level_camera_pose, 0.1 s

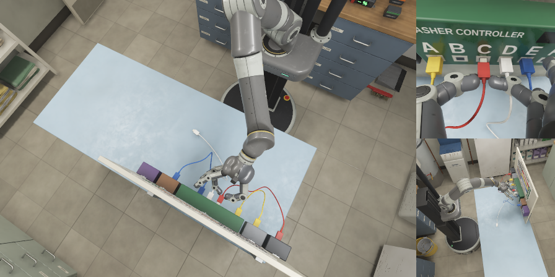R 0 923 72, -47 63 -63, -83 -6 55, 12, tips 0 -21 159, 30 98 174, 0 14 161, -30 98 175. Base. Camera 1162, -6 95 31, 100 6 0
R500731268453563437417494555012t500500500i500500500m500500500r500500500 B500500500

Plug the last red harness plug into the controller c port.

R500731267453561436417494556000t500505498i500501500m500493497r500501500
